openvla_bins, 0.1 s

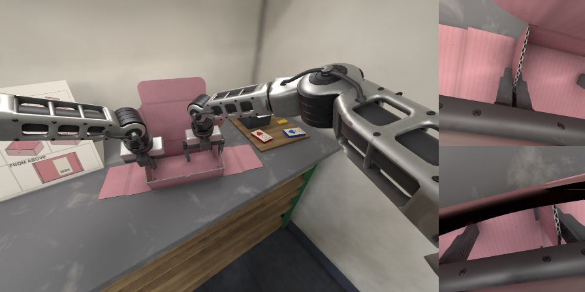R -55 35 600, -3 67 75, 97 -16 18, 108. L -225 63 546, -8 54 84, 97 -16 20, 2. Base. Head -11 39. Camera 1218, 0 -78 -62

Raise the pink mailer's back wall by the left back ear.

128 128 128 128 128 128 254 128 129 129 131 128 128 0 128 128 128 128 128
